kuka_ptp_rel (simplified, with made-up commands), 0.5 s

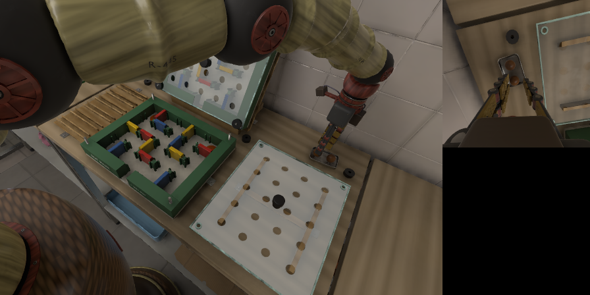R joints 17 63 16 38 0 62 75, 814 -233 920, -1 1 -100, -100 3 1, 35. Torso joints 332. Base. Camera 220 -294 1453, 51 41 -76, 67 -74 5

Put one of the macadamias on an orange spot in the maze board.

PTP_REL {A1 -0.53, A2 2.41, A3 -0.60, A4 -1.57, A5 0.00, A6 -0.22, A7 0.52}
